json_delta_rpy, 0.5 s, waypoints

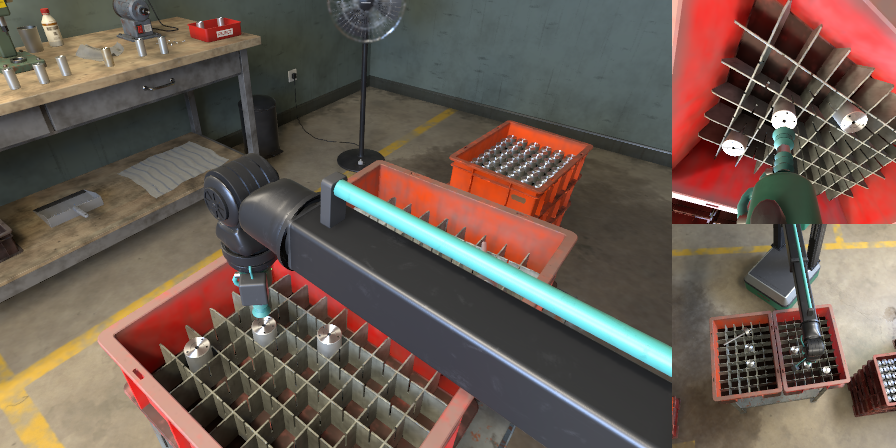R 810 715 107, 0 0 -100, 0 -100 0, 40. Camera 400 649 554, 80 -7 -60, -9 -100 0

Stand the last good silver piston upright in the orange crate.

{"arm": {"position": {"x": 0.0, "y": 0.2, "z": -32.0}, "rotation": {"roll": 0.1, "pitch": 0.0, "yaw": 0.0}, "grip": 0.00}}
